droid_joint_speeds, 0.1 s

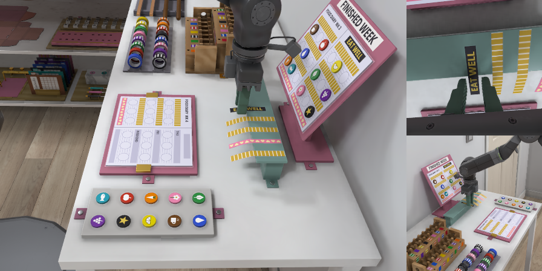R joints -6 60 58 0 62 14, 707 0 82, 0 0 -100, -15 -99 0, 22. Torso joints 479. Camera 482 -629 564, 17 73 -66, 98 -18 5

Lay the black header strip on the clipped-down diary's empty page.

[0.00, 0.00, 0.00, 0.00, 0.00, 0.00, 0.80, 0.000]
